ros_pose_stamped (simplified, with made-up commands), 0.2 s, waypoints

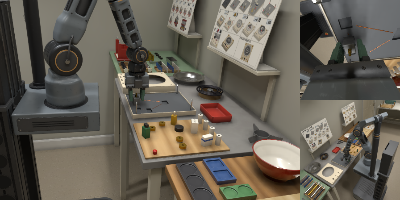R 339 94 52, 1 0 -100, 100 4 1, 38. Base. Camera 178 -964 501, 19 90 -40, 98 -19 5
pose: {position: {x: 0.3388, y: 0.0938, z: 0.0517}, orientation: {x: 0.694, y: 0.720, z: 0.001, w: 0.003}}
gripper: {position: 0.0375}
base: {forward: 0.0000, left: 0.0000, turn_left: 0.000}

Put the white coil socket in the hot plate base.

pose: {position: {x: 0.3382, y: 0.0936, z: 0.0717}, orientation: {x: 0.694, y: 0.720, z: 0.002, w: 0.001}}
base: {forward: 0.0001, left: 0.0000, turn_left: 0.001}
